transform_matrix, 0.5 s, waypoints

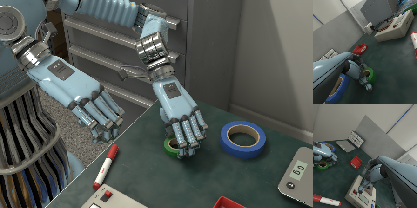R 578 -151 201, 0 0 -100, 100 7 0, 45, tips 16 58 127, 25 120 127, 6 120 127, -11 121 122, -27 124 106. L 647 50 21, 1 -1 -100, -86 50 -2, 60, tips 16 -52 128, 25 -128 127, 6 -128 127, -11 -121 123, -28 -124 106. Camera 1015 -577 747, -43 64 -64, 83 55 -1
right matrix: -0.072 0.997 0.000 0.578 0.997 0.072 -0.002 -0.151 -0.002 0.000 -1.000 0.201; gripper: 0.045; thumb: 0.016 0.058 0.127; index: 0.025 0.120 0.127; middle: 0.006 0.120 0.127; ring: -0.011 0.121 0.122; little: -0.027 0.124 0.106
left matrix: -0.502 -0.865 0.013 0.647 -0.865 0.502 -0.010 0.050 0.002 -0.016 -1.000 0.021; gripper: 0.060; thumb: 0.016 -0.052 0.128; index: 0.025 -0.128 0.127; middle: 0.006 -0.128 0.127; ring: -0.011 -0.121 0.123; little: -0.028 -0.124 0.106

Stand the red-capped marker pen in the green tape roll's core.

right matrix: -0.240 0.971 -0.006 0.544 0.971 0.240 0.002 -0.087 0.003 -0.005 -1.000 0.108; gripper: 0.046; thumb: 0.016 0.057 0.127; index: 0.025 0.119 0.127
left matrix: -0.502 -0.865 0.013 0.656 -0.865 0.502 -0.010 0.066 0.002 -0.016 -1.000 0.085; gripper: 0.086; thumb: 0.016 -0.037 0.127; index: 0.025 -0.141 0.127; middle: 0.006 -0.141 0.128; ring: -0.011 -0.141 0.123; little: -0.027 -0.141 0.107
